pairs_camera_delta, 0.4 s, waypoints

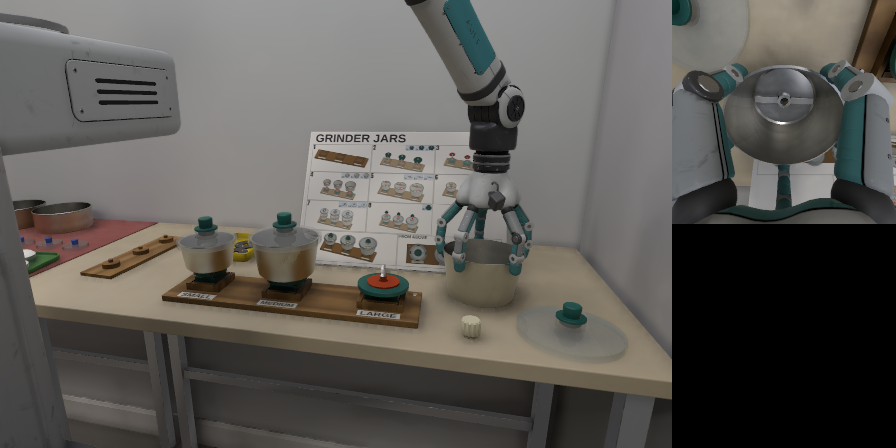R 264 52 772, 1 96 27, -41 -25 88, 131, tips 0 -74 147, 70 -23 147, 43 59 146, -43 59 147, -69 -23 146. Base. Camera 346, -1 -96 -27

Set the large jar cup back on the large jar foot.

position x=-1 y=-4 z=-1 grip=-15 thumb thumb_x=+0 thumb_y=+16 thumb_z=+1 index index_x=-23 index_y=+8 index_z=+1 middle middle_x=-16 middle_y=-22 middle_z=+0 ring ring_x=+15 ring_y=-21 ring_z=+0 little little_x=+25 little_y=+8 little_z=+0 | base forward=+0 left=+0 turn_left=+0.0
